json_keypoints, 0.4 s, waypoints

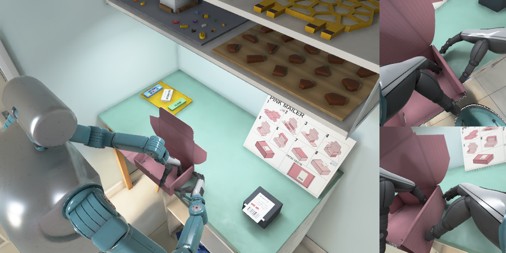R 470 -129 838, -2 88 -47, 100 2 0, 96, tips 15 -12 123, 21 102 125, 4 106 125. L 421 -82 855, -36 -18 -91, -93 -5 38, 96, tips 14 14 122, 19 -106 124, 4 -106 125. Base. Camera 4 -687 1962, 46 51 -73, 73 -69 -3
{"right": {"points": [471.9, -234.6, 894.4, 411.7, -129.9, 838.0, 527.7, -127.6, 837.8], "thumb": [14.8, -12.3, 122.8], "index": [21.0, 101.7, 124.6], "middle": [4.2, 106.2, 125.0]}, "left": {"points": [464.8, -60.5, 964.6, 367.5, -84.9, 876.8, 474.9, -79.7, 833.1], "thumb": [14.4, 13.8, 122.4], "index": [19.3, -106.3, 123.8], "middle": [4.4, -106.3, 125.2]}, "base": [0.0, 0.0, 0.000]}

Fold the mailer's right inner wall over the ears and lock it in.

{"right": {"points": [471.4, -232.7, 893.6, 415.7, -128.1, 837.4, 521.7, -125.5, 837.0], "thumb": [15.4, -12.1, 122.9], "index": [21.1, 93.0, 127.1]}, "left": {"points": [466.0, -81.7, 969.2, 368.7, -106.3, 881.5, 476.1, -101.8, 837.8], "thumb": [15.5, 11.6, 123.5], "index": [21.8, -106.6, 123.8], "middle": [4.5, -106.5, 125.3]}, "base": [-0.1, 0.0, 0.000]}
